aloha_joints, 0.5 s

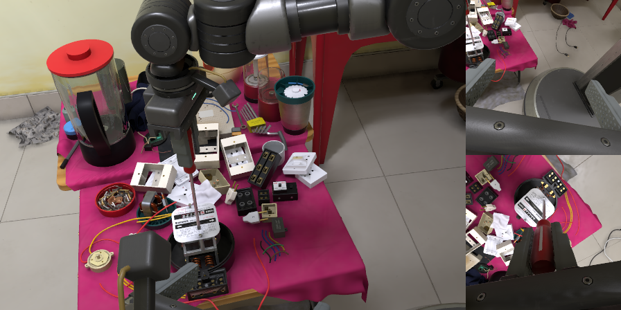R joints 3 0 6 89 2 -92 15, 431 -303 298, 0 0 -100, 39 92 0, 20. L joints 59 28 -103 84 -37 32 -154, 369 45 428, -45 -74 -49, -87 50 5, 110. Torso joints 773. Camera 371 296 808, -1 -75 -66, -99 8 -9
[1.030, 0.491, -1.795, 1.474, -0.647, 0.567, -2.680, 1.00, 0.060, 0.007, 0.112, 1.545, 0.026, -1.609, 0.261, 0.18, 0.773]

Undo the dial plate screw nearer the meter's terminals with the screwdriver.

[1.030, 0.491, -1.795, 1.474, -0.647, 0.567, -2.680, 1.00, 0.095, 0.015, -0.030, 1.502, 0.554, -1.599, 0.989, 0.00, 0.773]
